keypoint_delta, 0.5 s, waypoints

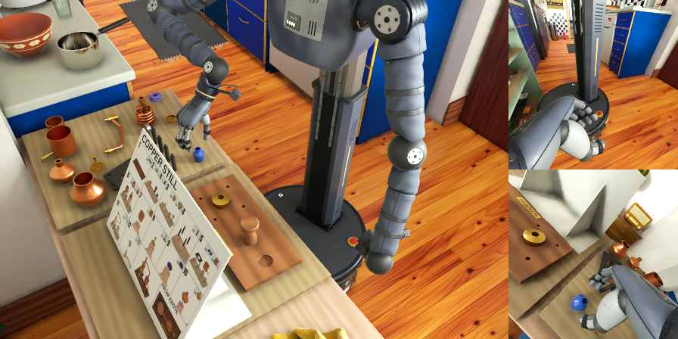R -174 873 1019, 0 100 0, -72 0 -70, 54, tips 15 13 125, 24 81 126, 6 81 125, -10 41 66, -21 39 60. L 404 1174 853, 55 79 29, 48 -1 -88, 37, tips 15 -21 124, 21 -72 126, 4 -73 125, -13 -73 121, -28 -75 109. Base. Camera 1758, 0 70 72, 100 0 0

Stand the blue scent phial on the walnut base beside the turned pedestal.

R501530499495501494505501505t500504499i500498500m500498500l500500500 L500500500502500496498500504t500500500i500500500m500500500r500500500l500500500 B500500500
